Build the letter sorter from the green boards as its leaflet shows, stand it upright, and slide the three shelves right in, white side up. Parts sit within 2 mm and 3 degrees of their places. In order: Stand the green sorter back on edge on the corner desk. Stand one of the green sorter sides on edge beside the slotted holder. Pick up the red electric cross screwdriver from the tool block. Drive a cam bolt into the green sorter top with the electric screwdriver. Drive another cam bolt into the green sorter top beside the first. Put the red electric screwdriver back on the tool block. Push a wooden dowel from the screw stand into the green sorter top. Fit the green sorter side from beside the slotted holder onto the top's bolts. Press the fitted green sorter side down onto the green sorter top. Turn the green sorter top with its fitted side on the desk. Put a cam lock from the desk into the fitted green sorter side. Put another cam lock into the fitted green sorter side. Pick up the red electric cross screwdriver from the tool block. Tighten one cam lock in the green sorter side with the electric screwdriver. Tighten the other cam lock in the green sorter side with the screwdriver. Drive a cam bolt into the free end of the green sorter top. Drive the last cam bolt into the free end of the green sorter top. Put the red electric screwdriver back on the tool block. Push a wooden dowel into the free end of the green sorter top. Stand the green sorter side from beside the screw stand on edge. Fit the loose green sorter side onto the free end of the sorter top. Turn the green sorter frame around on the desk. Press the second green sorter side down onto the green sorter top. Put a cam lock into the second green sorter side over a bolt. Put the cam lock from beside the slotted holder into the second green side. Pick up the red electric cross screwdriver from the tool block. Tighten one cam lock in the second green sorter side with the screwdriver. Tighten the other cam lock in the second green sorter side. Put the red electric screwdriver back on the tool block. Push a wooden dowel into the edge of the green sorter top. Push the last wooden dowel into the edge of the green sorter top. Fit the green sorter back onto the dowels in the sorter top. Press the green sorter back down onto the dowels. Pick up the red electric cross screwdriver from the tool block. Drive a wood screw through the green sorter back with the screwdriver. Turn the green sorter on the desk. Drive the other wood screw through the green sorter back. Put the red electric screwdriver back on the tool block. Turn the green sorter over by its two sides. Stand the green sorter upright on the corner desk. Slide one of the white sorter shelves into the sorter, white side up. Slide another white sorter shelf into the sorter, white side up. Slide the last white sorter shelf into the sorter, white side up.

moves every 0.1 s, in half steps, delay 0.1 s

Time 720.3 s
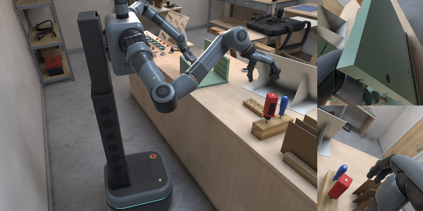C532 R597620481513599500599487496067t517505624i527588625m506588624r484589621e495617443 L543690656500600501429500570018t517471623i525436625m506436624r487460567e463582683

hold
L500500498
hold
hold
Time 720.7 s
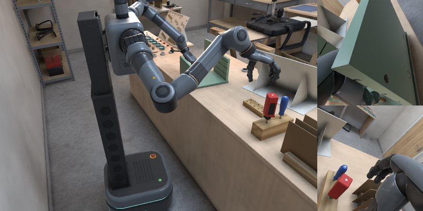C532 R597620481513599500599487496067t517505624i527588625m506588624r484589621e495617443 L543691656500600501429500570018t517471623i525436625m506436624r487460567e463582683

L500504500
L500506500
L500508500
L500508500
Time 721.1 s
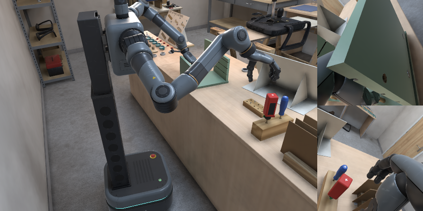C532 R597620481513599500599487496067t517505624i527588625m506588624r484589621e495617443 L543691656500600501429500570018t517471623i525436625m506436624r487460567e463582683

L498500500
hold
hold
hold
